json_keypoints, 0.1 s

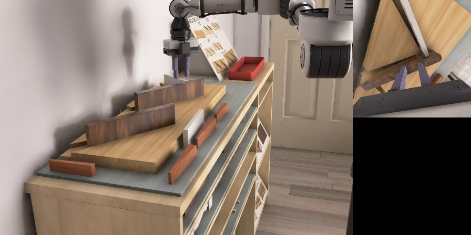R 707 -281 127, 1 0 -100, -74 -67 -1, 29. Base. Camera 227 1092 477, 33 -89 -33, -94 -33 -3
{"arm": {"points": [706.5, -281.5, 246.7, 725.9, -264.8, 126.9, 689.0, -297.8, 126.5]}, "base": [0.0, 0.0, 0.000]}

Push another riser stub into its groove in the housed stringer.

{"arm": {"points": [679.4, -223.3, 247.3, 700.2, -209.0, 127.4, 658.9, -236.1, 127.2]}}
